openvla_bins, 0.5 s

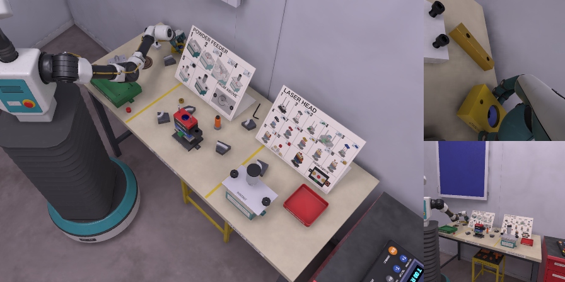R -178 -530 2109, 38 53 76, 8 -83 55, 50, tips 16 15 124, 24 79 126, 7 79 125, -10 41 58, -22 41 53. Base. Camera 1503, 0 -55 -84

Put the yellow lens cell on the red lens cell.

131 88 56 128 129 130 93 127 129 128 128 128 128 128 128 128 128 129 127 128 129 127 128 128 128
